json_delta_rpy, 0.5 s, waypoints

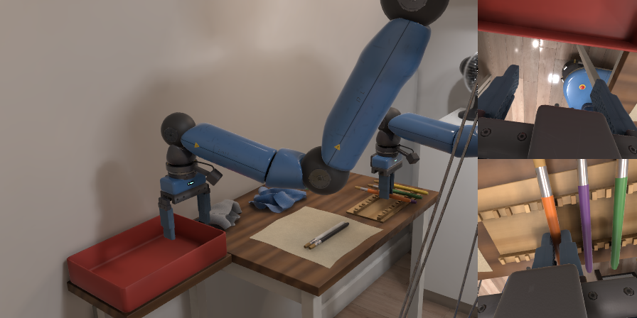R 380 -242 46, 0 0 -100, 4 -100 0, 11. L 504 409 156, 0 0 -100, 0 -100 0, 94. Base. Camera -393 1121 702, 67 -66 -33, -71 -70 -5

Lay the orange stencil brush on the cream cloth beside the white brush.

{"right": {"position": {"x": 3.1, "y": 27.1, "z": 20.6}, "rotation": {"roll": 0.0, "pitch": 0.0, "yaw": 12.8}, "grip": 0.09}, "left": {"position": {"x": 0.0, "y": 0.1, "z": 0.0}}, "base": {"forward": -0.1, "left": -0.2, "turn_left": 0.0}}
